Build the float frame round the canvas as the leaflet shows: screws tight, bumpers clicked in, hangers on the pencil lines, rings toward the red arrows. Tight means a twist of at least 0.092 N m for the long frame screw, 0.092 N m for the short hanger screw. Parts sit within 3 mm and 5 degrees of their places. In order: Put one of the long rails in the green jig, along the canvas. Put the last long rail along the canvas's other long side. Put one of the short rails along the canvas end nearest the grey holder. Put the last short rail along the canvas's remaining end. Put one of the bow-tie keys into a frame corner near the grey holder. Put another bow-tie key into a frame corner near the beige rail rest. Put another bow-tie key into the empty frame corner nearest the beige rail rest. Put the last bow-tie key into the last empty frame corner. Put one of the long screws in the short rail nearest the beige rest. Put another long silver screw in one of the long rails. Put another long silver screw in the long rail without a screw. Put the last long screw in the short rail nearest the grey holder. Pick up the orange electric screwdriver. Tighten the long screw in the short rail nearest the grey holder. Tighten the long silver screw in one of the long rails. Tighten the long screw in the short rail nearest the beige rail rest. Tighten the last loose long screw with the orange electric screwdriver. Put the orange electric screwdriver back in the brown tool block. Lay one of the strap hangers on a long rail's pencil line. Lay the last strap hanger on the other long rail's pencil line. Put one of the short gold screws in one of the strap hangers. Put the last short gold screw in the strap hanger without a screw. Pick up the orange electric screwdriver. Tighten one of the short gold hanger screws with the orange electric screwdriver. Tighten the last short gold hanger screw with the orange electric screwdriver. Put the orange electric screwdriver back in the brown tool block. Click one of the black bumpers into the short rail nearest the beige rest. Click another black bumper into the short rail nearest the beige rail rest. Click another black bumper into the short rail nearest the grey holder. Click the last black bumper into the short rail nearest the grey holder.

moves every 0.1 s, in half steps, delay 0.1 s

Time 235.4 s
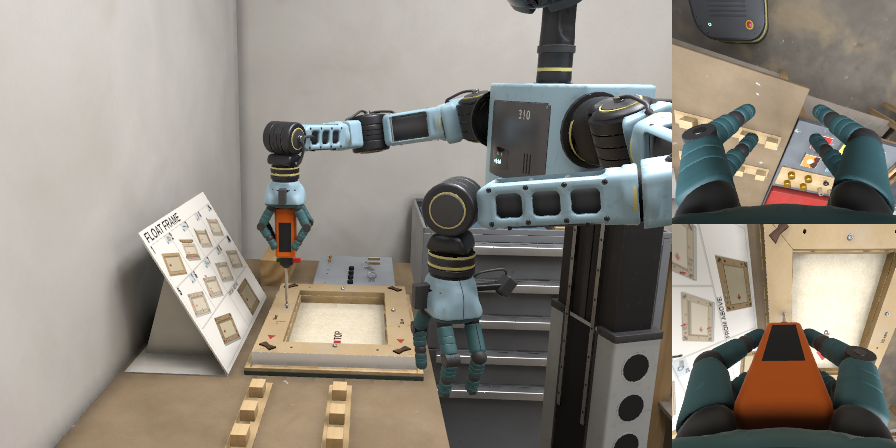C513 R473581574500600503600500494035t519475629i519526630m481522630r481478629e520529632 L534590441500600500523500403059t518538631i519462631m481462631r481538631e605522415

hold
hold
R502510504
hold
hold
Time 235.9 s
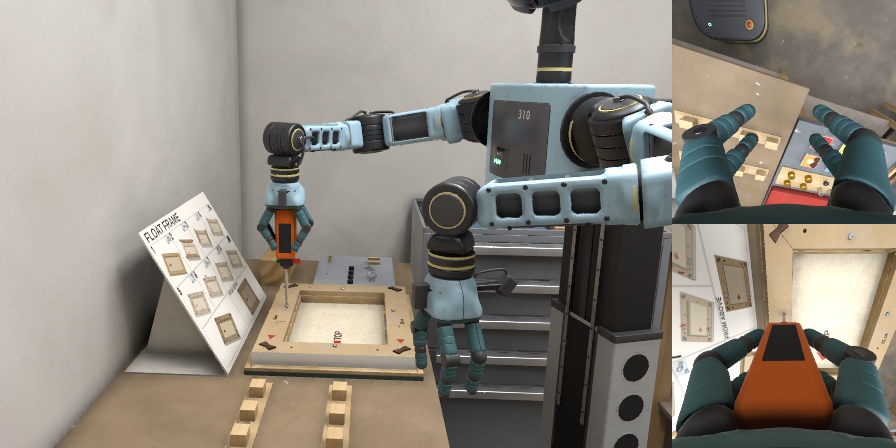C513 R473582574500600503600500494035t519475629i519526630m481522630r481478629e520529632 L534590441500600500523500403059t518538631i519462631m481462631r481538631e605522415

hold
hold
R504510502
R504512502
hold
